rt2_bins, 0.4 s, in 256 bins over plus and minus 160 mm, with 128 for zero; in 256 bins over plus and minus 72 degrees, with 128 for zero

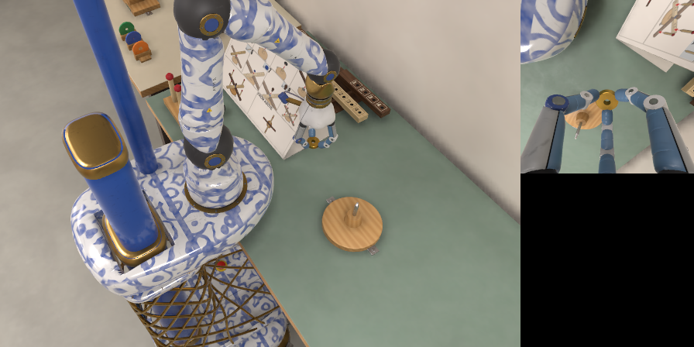R 332 -36 170, 0 2 -100, 100 1 0, 28, tips 0 -22 146, 19 11 146, -20 11 146. Base. Camera -178 -639 1103, 29 51 -81, 85 -52 -2

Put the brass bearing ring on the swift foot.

0 129 54 133 128 128 128 231 128 128 128 128 128 128 128 128 128 128 128 128
